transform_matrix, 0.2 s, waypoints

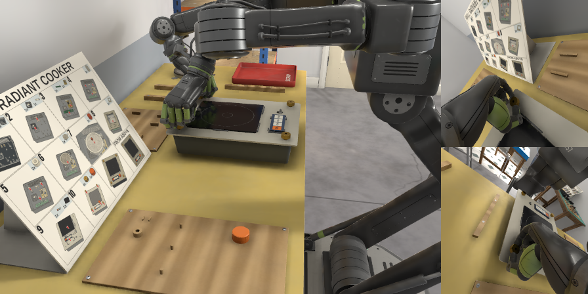R 499 -107 67, 0 -1 -100, -98 19 -1, 8, tips 17 30 106, 18 63 108, 6 44 73, -10 40 65, -21 39 59. L 501 102 67, -1 1 -100, -52 -85 0, 8, tips 17 -31 106, 18 -64 107, 7 -43 73, -10 -40 65, -21 -39 59. Base. Camera 230 984 506, 16 -87 -47, -98 -18 0
right matrix: -0.189 -0.982 0.005 0.499 -0.982 0.189 -0.005 -0.107 0.004 -0.006 -1.000 0.067; gripper: 0.008; thumb: 0.017 0.030 0.106; index: 0.018 0.063 0.108; middle: 0.006 0.044 0.073; ring: -0.010 0.040 0.065; little: -0.021 0.039 0.059
left matrix: 0.854 -0.520 -0.006 0.501 -0.520 -0.854 0.006 0.102 -0.008 -0.002 -1.000 0.067; gripper: 0.008; thumb: 0.017 -0.031 0.106; index: 0.018 -0.064 0.107; middle: 0.007 -0.043 0.073; ring: -0.010 -0.040 0.065; little: -0.021 -0.039 0.059
base: 0.000 0.000 0.000

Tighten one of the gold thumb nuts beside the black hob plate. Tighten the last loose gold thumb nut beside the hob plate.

right matrix: -0.249 -0.969 0.003 0.501 -0.969 0.249 -0.006 -0.107 0.005 -0.005 -1.000 0.068; gripper: 0.000; thumb: 0.018 0.035 0.104; index: 0.019 0.056 0.105; middle: 0.006 0.044 0.070; ring: -0.010 0.040 0.062; little: -0.020 0.039 0.056
left matrix: 0.826 -0.564 -0.007 0.501 -0.564 -0.826 0.006 0.102 -0.009 -0.001 -1.000 0.067; gripper: 0.000; thumb: 0.018 -0.035 0.105; index: 0.019 -0.058 0.105; middle: 0.007 -0.043 0.070; ring: -0.010 -0.040 0.063; little: -0.020 -0.039 0.056
